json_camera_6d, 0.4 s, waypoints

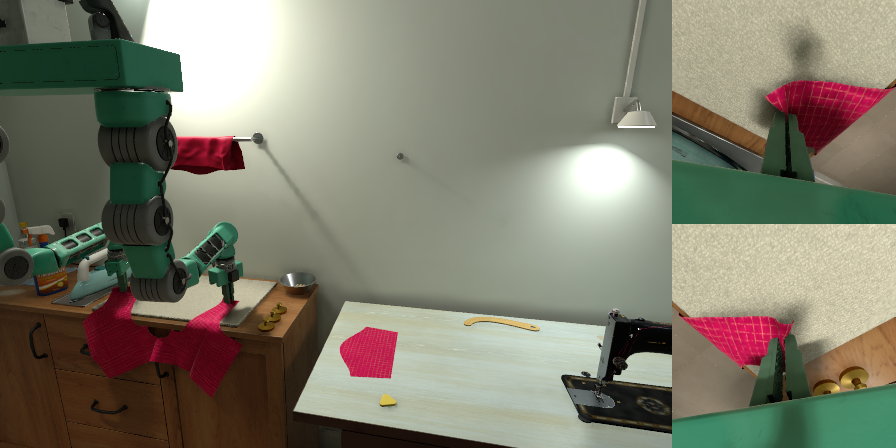R -366 273 1364, 2 96 27, 55 -24 80, 6. L -776 250 1459, 1 96 28, 12 27 -95, 2. Base. Camera 1448, -1 -97 -25
{"right": {"position": [-0.366, 0.273, 1.364], "rotation": [-0.837, -0.135, 0.530, 0.547, -0.239, 0.802], "gripper": 0.006}, "left": {"position": [-0.776, 0.250, 1.459], "rotation": [0.993, -0.041, 0.111, 0.119, 0.275, -0.954], "gripper": 0.002}, "base": [0.000, 0.000, 0.000]}

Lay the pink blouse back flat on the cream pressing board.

{"right": {"position": [-0.393, 0.236, 1.520], "rotation": [-0.937, -0.091, 0.338, 0.348, -0.347, 0.871], "gripper": 0.005}, "left": {"position": [-0.680, 0.220, 1.591], "rotation": [0.995, 0.002, -0.101, -0.094, 0.358, -0.929], "gripper": 0.004}, "base": [0.000, 0.000, 0.000]}
